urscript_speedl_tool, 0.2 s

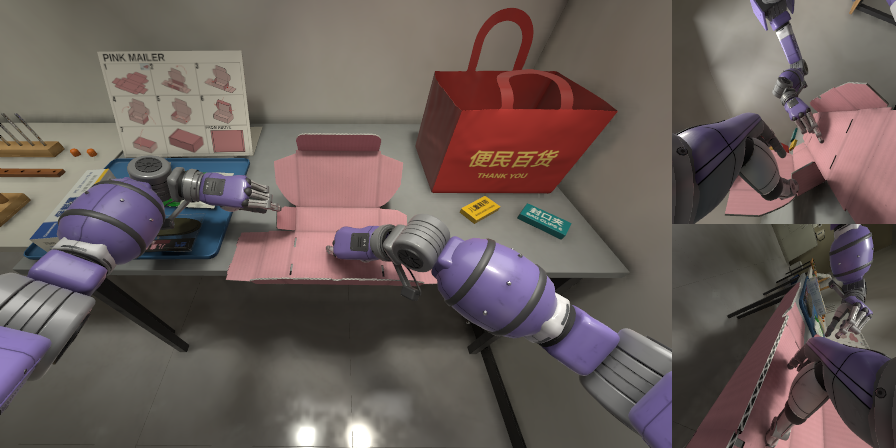R 36 493 350, 5 84 54, -99 -1 12, 63, tips 9 -6 124, 12 101 125, 6 44 73, -10 40 65. L -150 412 408, 61 71 34, -78 50 38, 22, tips 15 -21 124, 15 -72 125, 7 -44 75, -10 -40 66. Base. Head 0 49. Camera 1264, 0 75 66, 100 0 0

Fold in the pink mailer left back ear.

speedl(in_tool([0.000, 0.000, 0.000, 0.00, 0.00, 0.00]), a=5) # right
rq_move(87) # right
set_thumb([0.000, 0.000, 0.000]) # right
set_index([0.000, 0.000, 0.000]) # right
set_middle([0.000, 0.000, 0.000]) # right
set_ring([0.000, 0.000, 0.000]) # right
speedl(in_tool([0.001, -0.001, 0.002, 0.00, 0.00, 0.00]), a=5) # left
rq_move(196) # left
set_thumb([0.000, 0.000, 0.000]) # left
set_index([0.000, 0.000, 0.000]) # left
set_middle([0.000, 0.000, 0.000]) # left
set_ring([0.000, 0.000, 0.000]) # left
set_base([0.000, 0.000, 0.00])
set_head([0.00, 0.00])
